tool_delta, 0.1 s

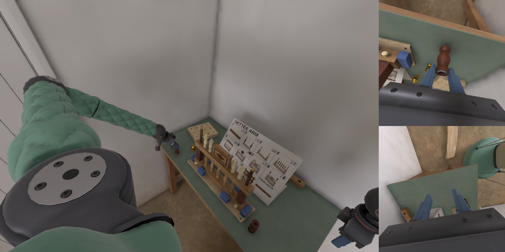R 488 595 178, 0 100 0, -82 0 -57, 50. L -91 758 755, 43 85 30, -57 0 82, 30. Base. Camera 838, 0 62 79, 100 0 0

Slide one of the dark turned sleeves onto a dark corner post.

R500501500 L487498482500500500471 B500500500
